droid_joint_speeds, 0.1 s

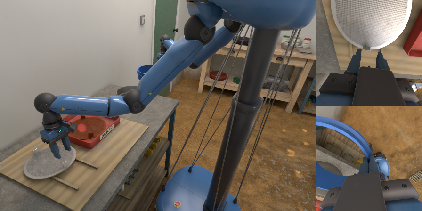R joints 16 34 77 0 -111 15, 602 -368 157, 0 -1 -100, -52 -86 0, 5. L joints 51 35 66 -3 -105 -44, 412 643 108, -8 -3 -100, 13 -99 2, 40. Torso joints 718. Base. Camera -243 945 703, 48 -72 -50, -81 -58 6

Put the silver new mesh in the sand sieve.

[0.00, 0.00, 0.00, 0.00, 0.00, 0.00, 1.00, 0.03, 0.08, -0.15, -0.03, 0.04, 0.00, 0.57, 0.000, 0.000, 0.000, 0.00]
